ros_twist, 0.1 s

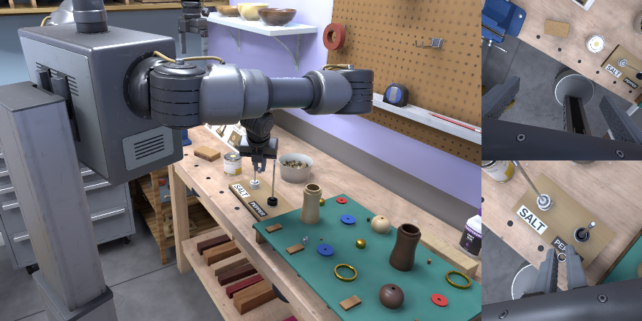R 464 -121 182, 35 23 -91, 55 -84 0, 12. L 554 289 468, 0 0 -100, 0 -100 0, 110. Base. Camera -319 -783 725, 65 61 -45, 69 -72 1

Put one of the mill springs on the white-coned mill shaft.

right_twist: {linear: {x: 0.141, y: 0.153, z: 0.089}, angular: {x: 0.00, y: 0.01, z: 0.06}}
right_gripper: {position: 0.009}
left_twist: {linear: {x: 0.000, y: 0.000, z: 0.000}, angular: {x: 0.00, y: 0.00, z: 0.00}}
left_gripper: {position: 0.110}
cmd_vel: {linear: {x: 0.000, y: 0.000}, angular: {z: 0.00}}
